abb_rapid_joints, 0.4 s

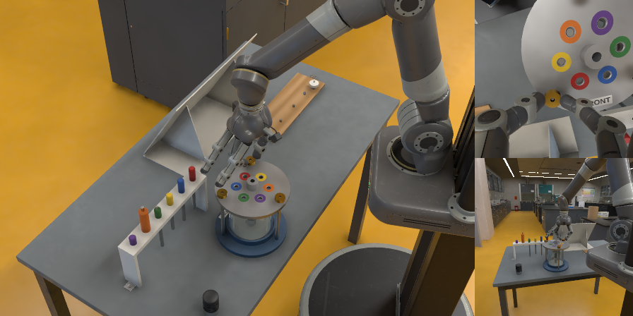R joints -9 11 -2 122 -14 54 -59, 482 50 207, 0 0 -100, 63 77 0, 20, tips 0 -24 176, 30 125 156, 0 19 177, -30 126 155. Torso joints 750. Base. Camera 291 1197 1431, 13 -67 -73, -98 -19 0
MoveAbsJ [-8.7,11.3,-2.2,122.5,-13.7,54.2,-58.9], vmax, fine, tool0;
g_MoveTo 20.1;
Set_thumb [0.0,-24.5,175.9];
Set_index [30.3,125.3,156.5];
Set_middle [0.0,19.0,177.3];
Set_ring [-30.3,126.1,155.4];
Set_torso [749.7];
Set_base [0.0,0.0,0.0];

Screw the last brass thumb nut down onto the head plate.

MoveAbsJ [-13.7,11.3,-7.8,122.6,-12.0,53.8,-14.1], vmax, fine, tool0;
g_MoveTo 5.4;
Set_thumb [0.0,-12.0,171.5];
Set_index [30.3,127.1,154.6];
Set_middle [0.0,6.5,173.2];
Set_ring [-30.3,126.1,155.3];
